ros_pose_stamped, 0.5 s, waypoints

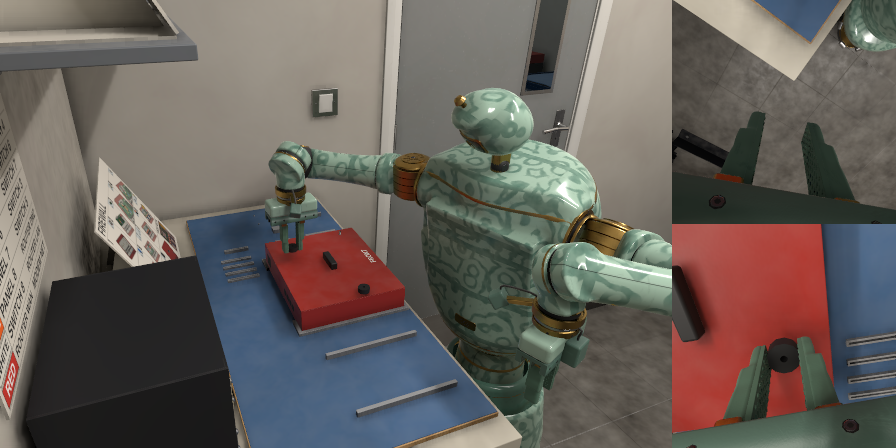R 434 -318 109, 0 -1 -100, 96 -29 1, 24. L 429 302 129, 0 0 -100, -100 -2 0, 32. Base. Camera 1039 520 703, -59 -66 -46, -75 66 1
right_pose: {position: {x: 0.4336, y: -0.3181, z: 0.1091}, orientation: {x: 0.803, y: 0.596, z: -0.001, w: 0.005}}
right_gripper: {position: 0.0237}
left_pose: {position: {x: 0.4290, y: 0.3017, z: 0.1288}, orientation: {x: -0.713, y: 0.701, z: 0.002, w: 0.000}}
left_gripper: {position: 0.0323}
base: {forward: 0.0000, left: 0.0000, turn_left: 0.000}

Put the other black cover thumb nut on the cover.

right_pose: {position: {x: 0.4151, y: -0.2313, z: 0.1154}, orientation: {x: 0.501, y: 0.866, z: 0.000, w: -0.003}}
right_gripper: {position: 0.0010}
left_pose: {position: {x: 0.4292, y: 0.3017, z: 0.1287}, orientation: {x: -0.713, y: 0.701, z: 0.002, w: 0.000}}
base: {forward: 0.0000, left: 0.0000, turn_left: 0.001}
